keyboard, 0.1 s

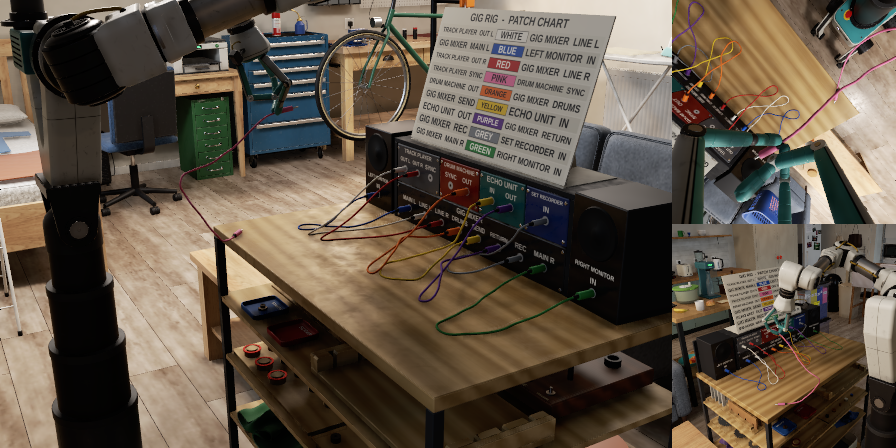R -130 303 1633, 30 95 13, -70 13 70, 27, tips 0 -10 174, -37 -22 123, -5 4 172. Base. Camera 569, -1 31 95, 100 2 0

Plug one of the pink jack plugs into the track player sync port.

> d16 f8 s5 q1 x3
